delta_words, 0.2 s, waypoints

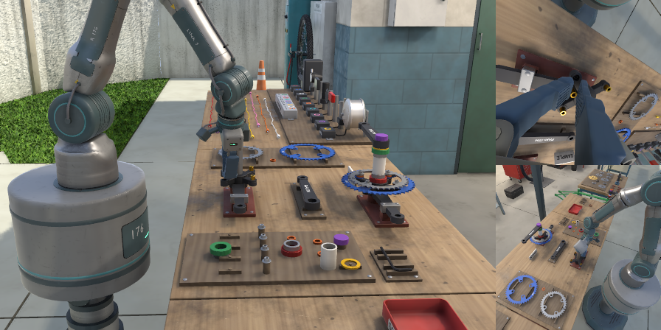R -48 437 1267, -5 95 31, -16 -32 94, 11. Base. Camera 513, 0 32 95, 100 0 0

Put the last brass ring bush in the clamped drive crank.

R left 1 away 8 ccw 3 close 3 B500500500
